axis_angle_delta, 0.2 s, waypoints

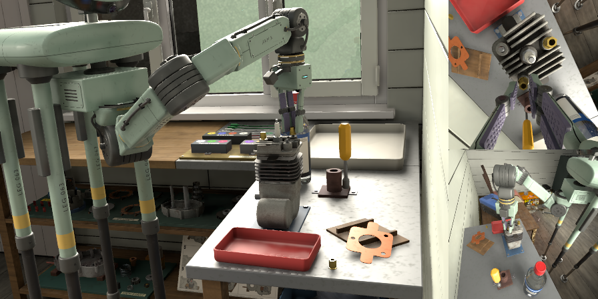R 561 264 235, 0 0 -100, -98 18 0, 20. Base. Camera 1313 -813 536, -65 71 -26, 75 66 -8

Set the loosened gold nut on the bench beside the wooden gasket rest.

position: -0.2 0.0 0.0; rotation: 0.00 0.00 1.00 17.0; gripper: 0.9
base: 0.0 0.0 0.0
